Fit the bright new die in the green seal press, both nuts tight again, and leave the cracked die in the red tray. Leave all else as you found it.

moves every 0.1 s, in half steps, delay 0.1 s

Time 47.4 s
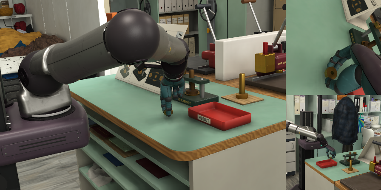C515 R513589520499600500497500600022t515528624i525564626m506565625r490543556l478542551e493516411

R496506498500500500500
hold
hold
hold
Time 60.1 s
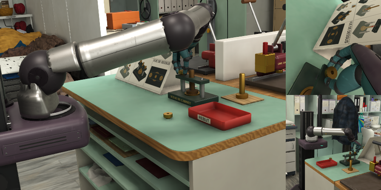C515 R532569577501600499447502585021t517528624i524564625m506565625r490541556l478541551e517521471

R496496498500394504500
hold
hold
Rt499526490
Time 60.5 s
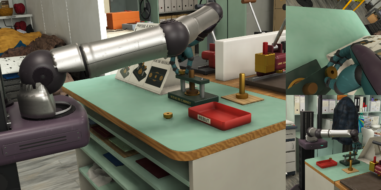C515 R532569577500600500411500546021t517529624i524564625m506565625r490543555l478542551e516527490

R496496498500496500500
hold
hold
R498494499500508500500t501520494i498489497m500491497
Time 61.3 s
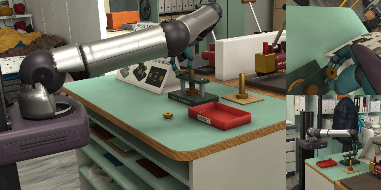C515 R532568577500600500418501557025t515526624i524565626m507566625r490543555l478542551e516527489

R497496496500640500500m500503500e497434365
R495498496502644501500
R495498496504640502500r500499502l500500502e459372420
R497500496504634500500r500498506l501498505e440352459
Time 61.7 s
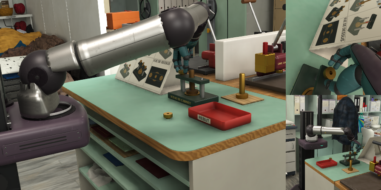C515 R532567577501600498475502597031t515524624i524570626m507570625r490543556l478542551e517519470

R497500496504628500500r500498506l500498503
R497502496503622499500i499500500r500499503l501498505
R497500496503620499500r500498503e391344578
R499498497503622499500r500499503l501499504
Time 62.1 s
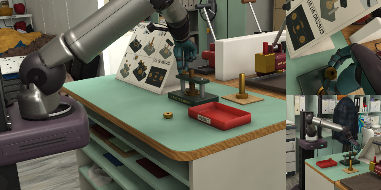C515 R532568577499600498541502591031t515524624i524570626m507570625r490541561l478540556e506495467

R502494496504630497500r500499503l500500502e398404612
R504494497502638496500r500500502
R504494497502646496500r500500502l500500501
R503494499500650496500r500501501e460508627
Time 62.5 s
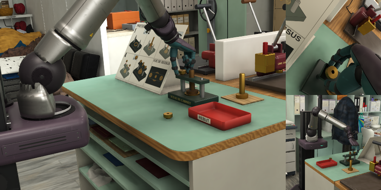C515 R532569577498600499589502545031t515524624i523570626m507570625r490540565l478539559e491478482

R501496498500650496500
R497498496497642496500
R495500497497606496500
R495500497496564498500
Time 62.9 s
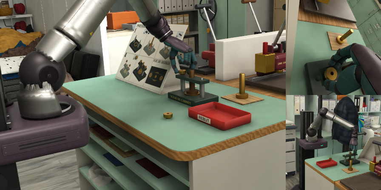C515 R532568577499600502596501471032t515523624i523570626m507570625r490540566l479539560e485480501

hold
hold
hold
hold
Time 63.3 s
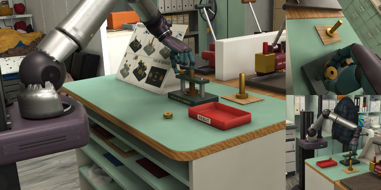C515 R532568577500600500588500453032t515523624i523570626m507570625r490540566l479539560e485483508

R499498497500498500500t500505500i500494500m500495500
R499498497500494500500
R499498497500484500500t500505500i500494500m500495500e504496487
R499498497500470500500t500504499i500497499m500498499
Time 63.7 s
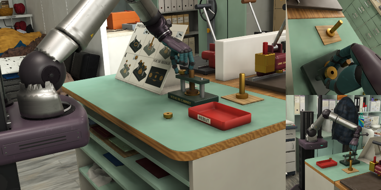C515 R532568577500600500589500454025t515526625i524566626m507566626r490540566l479539560e485483508

R499498497500436500500t501514496i499493497m499494497r500500498l500500498
R498498499502402501500t502524492i498488496m499490495r500500497l501500497e507462419
R499498497502374501500t502527490i498487496m499488495
R499496497502362501500r500500497l501501497e523472384
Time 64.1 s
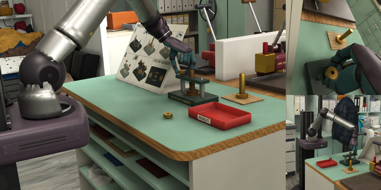C515 R532569577499600500599501486022t516528624i523564625m506565624r490540563l479539558e485480502

R497496496501360498500t502526491r500500497
R497498496501362498500i498487496l500500498e556520381
R497498496503368499500r500500497l500500498e584558379
R499498497503374499500
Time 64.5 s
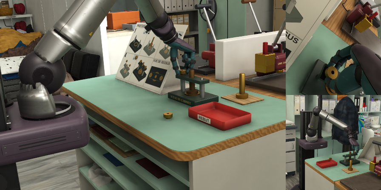C515 R532569577499600499583502556021t516529624i523565625m505565624r490540560l479540555e489477485

R499496497504378500500t501525491r500501497l500501498e615632389
R501496498504380500500
R501496498504378502500
R501496498504370502500r499501499l500501498e586680480
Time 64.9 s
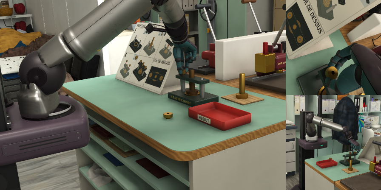C515 R532569577500600498533502594021t515528624i523564625m505565624r490541557l479541553e505493468

R501496498504364502500
R501496498503356504500e546648569
R501496498503354504500r500501499
R498498499501352503500
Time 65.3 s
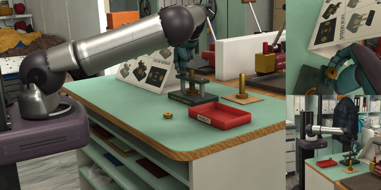C515 R532568577501600498464502593021t516528624i523565625m505564624r490542557l478542551e516517467

R498498499501360503500
R496496498501394503500
R496496498500436504500
hold
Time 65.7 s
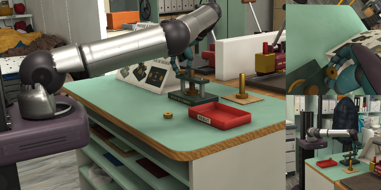C515 R532568577501600500414501551021t516528624i523565625m505564624r490542556l478542551e516526487

Rt499525491i498486495r500501500
hold
hold
R498494499500508500500t499519494i499490497m501492497e503506495
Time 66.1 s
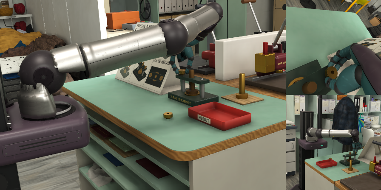C515 R532568577500600500410500544021t515528624i523564625m505564625r490543556l478542551e515527492

R498492499500522500500t500507498i500497499m500497499
R498492499500558500500t500499500i500501500m500501500
R499492497500596500500t501497500i499504500m499503500e518482386
R499492497501626498500t501497500i499504500m500504500e512462361
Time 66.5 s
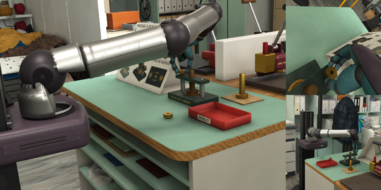C515 R532568577500600499418501557025t515526624i524566625m505565625r490543556l478542551e516527489

R498496495503640499500m500503500e499438361
R497498496504642500500t500498500m500501500r500499500
R495498496504640500500t499499500m500501500r500500503l500499501
R495500497504634502500i501501500m501501500r500498506l501498505e442350460
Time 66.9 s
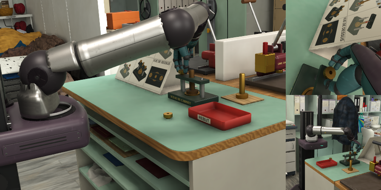C515 R532567577501600498476502597031t516523624i523569625m505569625r490543556l478542551e517519469

R495500497504628502500r500499504l500498504
R497502496504622500500r500498506
R499500497503620499500t500501500r500499505l501498503e392346574
R500498496503620499500r500498503l501499503
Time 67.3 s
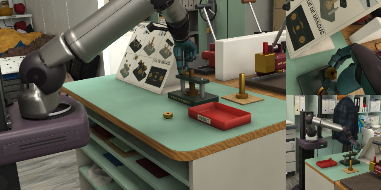C515 R532568577499600498542502591032t515523624i524570625m506569625r490541563l478539555e506495467

R502494496501628498500r500500502e399406611
R504494497502638496500l500500501
R503494499500646496500l500500501e436476625
R503494499501650494500
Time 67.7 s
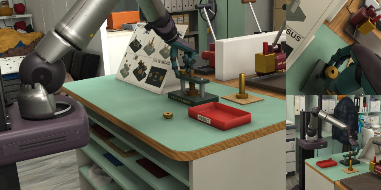C515 R532568577497600499589503545031t515524624i524570625m506570625r490540566l479538558e491478482

R501496498500650496500l500501501
R499498497499642497500e489552622
R495500497497606496500l500501501
R495500497496564498500
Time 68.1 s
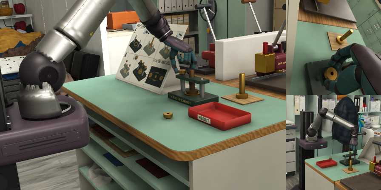C515 R532568577499600502596501471032t515523624i524570625m506570625r490540566l478539559e486480500

hold
hold
hold
hold
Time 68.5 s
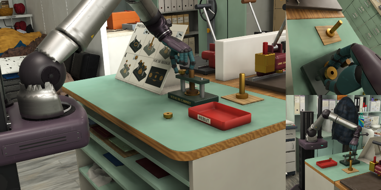C515 R532568577500600500588500453031t515524624i524570625m506570625r490540566l478539560e485484507

R499498497500498500500t500505500i500495500m500496500
R499498497500494500500
R499498497500484500500i500495500m500496500
R499498497500470500500t500499500i500494500m500501500
R499498497500436500500t500506498i499497499m500498499e505472449
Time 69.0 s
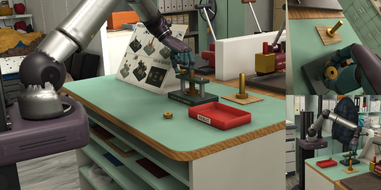C515 R532568577500600500589500455025t515526625i524566626m506567625r490540566l478539560e485484507

R499498497500402500500t501516496i499493498m500493498r500500498l501500498
R497498496502376501500t502527491i498489496m499489496r500500497
R498498495502362501500t502528491i498488496m499489496l501500497e522470384
R498498495502356501500t502528490i498487496m499489496r500500497
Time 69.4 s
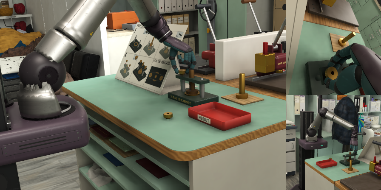C515 R532568577499600500600501495023t516528624i524564625m506565625r490540564l479539558e486479498

R498500495500354500500r500500497l500500498e568530371
R497498496503360499500t500526491r500500497l500500498e590568371
R500498496503368499500m501488496r500500497l500500498
R502496496504376500500e614638391
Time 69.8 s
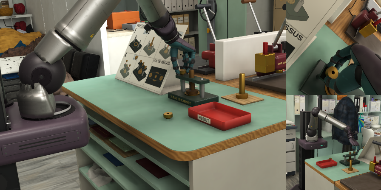C515 R531569577499600498577502564021t517529624i524564625m505566625r490540561l479539555e494480479

R502496496504378500500t499525491r500501497l500501498
R502496496504376500500
R504496497504370502500e581682489
R504496497504362502500m499488495r499501498l500501498
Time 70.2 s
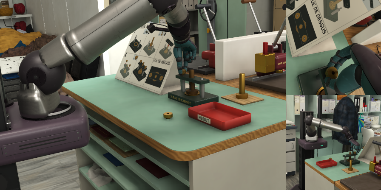C515 R531568577500600498522502597021t516529624i524564625m506566625r490541558l479540553e510501465

R503498499503356504500
R501498498503354504500
R500498500503352504500t498526490r500502499e498570648
R500498500503364504500
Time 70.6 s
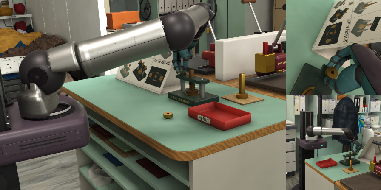C515 R532568577501600498452502588021t517529624i524564625m505565625r490542556l478541551e517522473

R498498499503402504500
hold
hold
hold
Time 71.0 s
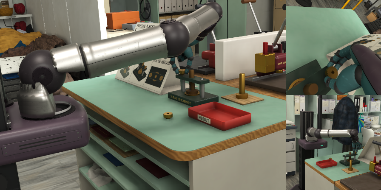C515 R532568577500600500412500547021t517529624i524564626m505565625r490543556l478541551e516528490

hold
Rt497525490l500501500
R497496501500502500500t498517495i499491497m500492497
R499494502500508500500t499504499i500498499m500498499l500499500
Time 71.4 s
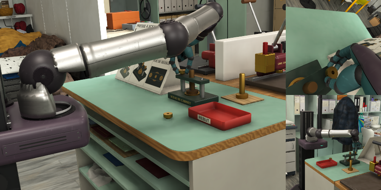C515 R532568577500600500410500544021t517529624i524564625m505566625r490543556l478542551e515528492

R499492502500526500500t500499500i500502500m500502500l500499500
R500492500500564500500t500497500i499504500m500504500e516492427
R498492499500602500500t500497500i499504500m500504500e518482382
R497494496500628500500m500502500e511460360
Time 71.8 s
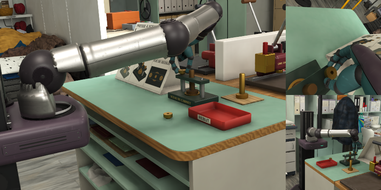C515 R532568577500600499416501554027t517526625i524567626m505568625r490543556l478541551e516527488

R497496496502640501500i500502500r500499501l501500501
R495498496504642502500t499499500r500498504l501500503e479404389
R495500497504638500500m501500500l501499503
R495500497504632500500r500498506l501498505e440352464
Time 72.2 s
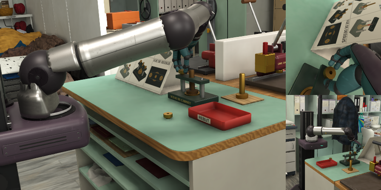C515 R532567577501600498469502595031t517524624i524570625m505570625r490542557l478541552e516518469

R496500498504626500500t499500500r500500504l500499503
R497500496504622500500r500500503l500500503
R497498496503620499500r500500502l500500503e393346577
R499496497503622499500r500500502
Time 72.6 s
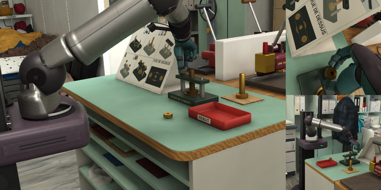C515 R532568577499600498536502593031t515524624i524570625m506570625r490541563l478539557e506495467

R501494498504630497500r500500502e402408612
R504494497502638496500r500500502l501500501
R503494499502646496500
R503496499500648496500r500499501e462510628
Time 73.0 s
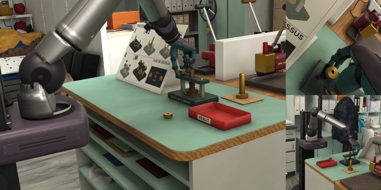C515 R531568577498600499586502552031t515524624i524570625m506570625r490541565l478539559e491478482

R501496498500650496500
R497500496497640496500
R495500497496602498500
R495500497496560498500
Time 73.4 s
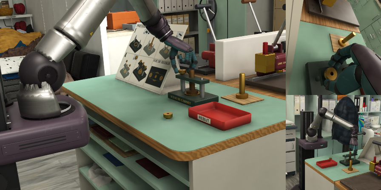C515 R533568577499600501597501477032t515523625i524570625m506570625r490540566l479539559e486480501

hold
hold
hold
hold
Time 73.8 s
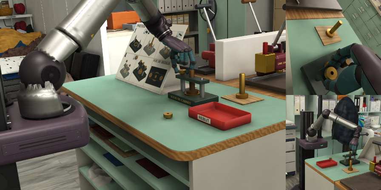C515 R532568577500600500588500453032t515524625i524570625m506570625r490540566l479539559e485483507

R496498498500498500500t500506500i500495500m500496501e506506496
R496498498502494501500
R499498497502484501500i500495500m500495500
R499498497500470500500t500502499i500499499m500499499
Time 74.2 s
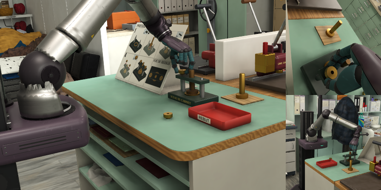C515 R532568577500600500589500453026t515527625i524567626m506567626r490540566l479539559e486484507

R499498497500436500500t501512497i499494499m500495498r500500499l500500499
R499498497500402500500t502522493i498490497m499491496r500500497l500500497e505462422
R500498496500374500500t502528490i498487496m499487495
R500498496500362500500r500500497
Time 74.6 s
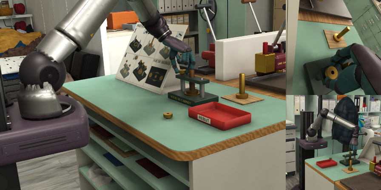C515 R532568577500600500598500478023t516528624i524565625m506566625r490540565l479539558e486480501

R499498497500356500500i498488496r500500497l501501498e538492378
R497498496502356501500l501501498e568530371
R499498497502362501500t500527490r500500497l501501498e593568370
R499498497504368500500r500500497l500500498
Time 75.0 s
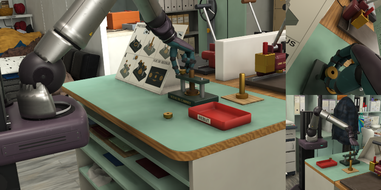C515 R532568577499600498587502549021t517529624i523565625m505565625r490540561l479540555e491478484

R499496497504374500500e610638394
R501496498504378500500i499487496r500501497l500500498
R501496498504376500500
R501496498504370502500e579676490
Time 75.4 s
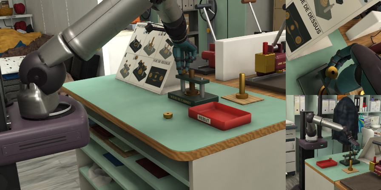C515 R532568577500600498537502593021t516529624i523565625m505565625r490540558l479540553e506495467

R501496498504362502500t500526490r499501499l500501499
R500498500503356504500
R500498500503354504500e520606617
R498498499503352504500r500502499l500501499
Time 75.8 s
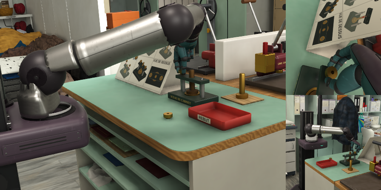C515 R532568577501600498470502595021t516529624i524564625m505565625r490541557l478541552e517518468

R498498499502364505500
R496498498500402504500
hold
hold
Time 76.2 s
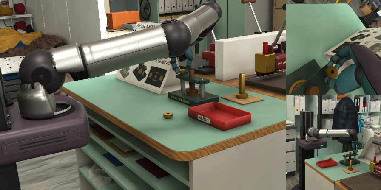C515 R532568577501600500415501553021t516529624i525565625m505565625r490543556l478542551e516527488

hold
hold
Rt499526491
R496496498500502500500t499517495i498492498m500492498
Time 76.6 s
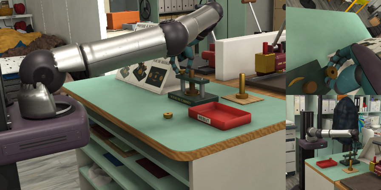C515 R532568577500600500410500544021t516529624i524565625m505565625r490543556l478542551e515527492

R496494500500508500500t500504499i500498499m500498499
R498492499500526500500t501499500i500502500m500502500
R498492499500564500500t501497500i500504500m500504500e516494423
R499492497501602498500i500504500m500504500e519482380
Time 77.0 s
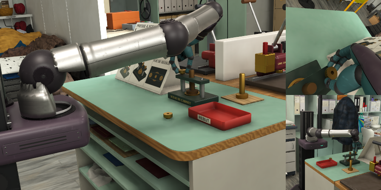C515 R532568577500600499412500547024t516526625i525565625m505565625r490543556l478542551e516527491

R499494497501630498500m500502500e512464359
R497496496503642499500
R497498496504642500500t499499500r500498504l500498503
R497500496506638501500r500499504l500499503e459374424
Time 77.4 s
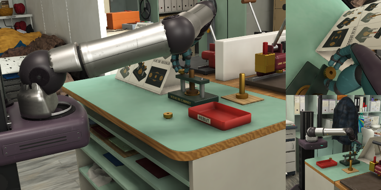C515 R532567577501600498452503588029t516525624i525569625m505569625r490543556l478542551e517522473

R497500496506632501500m501501500r500499503
R497500496504626500500i499501500r500500502l501498503e420338508
R497500496503622499500r500500502l501498503
R496498498503620499500r500500502l501499503e395350578
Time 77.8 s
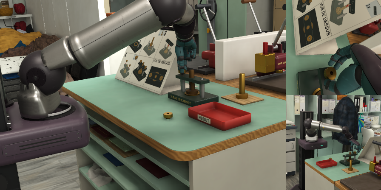C515 R532567577500600498522502598031t515524624i524569625m506570625r490542560l478540554e510501465

R499496497503622499500r500500502l501499502
R501494498504628497500r500500502l500500502
R504494497502638496500r500500502l500500502e419444619
R504494497502644496500r500500502
